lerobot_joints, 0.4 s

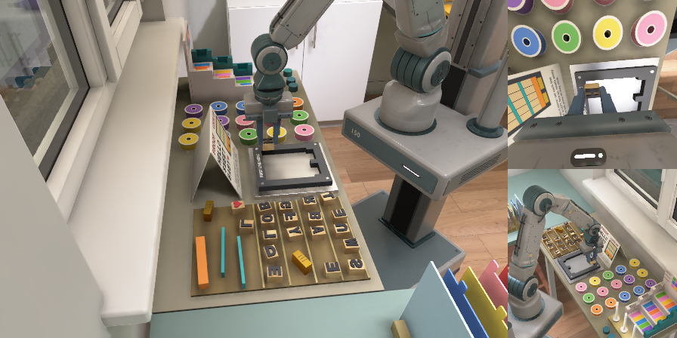R joints -3 20 -19 123 10 38 -87, 453 -98 65, 0 0 -100, -90 44 0, 27. Torso joints 453. Base. Camera 883 545 633, -39 -65 -65, -85 53 -2
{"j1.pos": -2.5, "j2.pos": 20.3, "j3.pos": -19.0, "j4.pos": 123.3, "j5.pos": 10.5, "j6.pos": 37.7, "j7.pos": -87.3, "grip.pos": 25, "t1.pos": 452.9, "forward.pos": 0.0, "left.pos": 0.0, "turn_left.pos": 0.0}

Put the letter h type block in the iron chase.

{"j1.pos": -1.8, "j2.pos": 23.3, "j3.pos": -18.1, "j4.pos": 123.9, "j5.pos": 12.5, "j6.pos": 34.2, "j7.pos": -88.9, "grip.pos": 17, "t1.pos": 453.4, "forward.pos": 0.0, "left.pos": 0.0, "turn_left.pos": 0.0}
